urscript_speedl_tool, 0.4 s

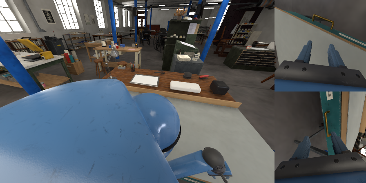R 489 770 -81, 20 61 77, 14 -79 59, 60. L 446 659 135, 52 85 -8, -84 53 13, 46. Base. Head 84 36. Camera 1569, 0 59 81, 100 0 0

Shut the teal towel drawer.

halt
